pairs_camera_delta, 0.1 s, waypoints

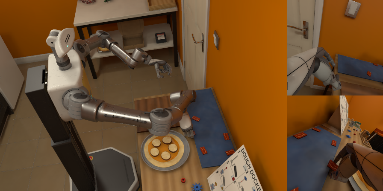R 275 221 1610, 29 67 68, 9 69 -72, 17, tips 15 27 134, 16 73 136, 7 47 80, -11 44 71. L 147 -127 1816, 40 92 -7, -90 37 -23, 17, tips 16 -27 123, 18 -74 124, 7 -47 80, -11 -43 71. Base. Camera 1330, -12 -71 -70

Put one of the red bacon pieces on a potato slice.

R: position x=+0 y=+0 z=+0 grip=-4 thumb thumb_x=+0 thumb_y=+3 thumb_z=+0 index index_x=+0 index_y=-4 index_z=+0 middle middle_x=-1 middle_y=+0 middle_z=+0 ring ring_x=+0 ring_y=+0 ring_z=+0 | L: position x=+1 y=+1 z=+0 rotation rx=+0.2 ry=-0.1 rz=+0.1 grip=-1 thumb thumb_x=+0 thumb_y=+0 thumb_z=+0 index index_x=-1 index_y=+0 index_z=+0 middle middle_x=+0 middle_y=+0 middle_z=-1 ring ring_x=+0 ring_y=+0 ring_z=+0 | base forward=+1 left=-1 turn_left=+0.0
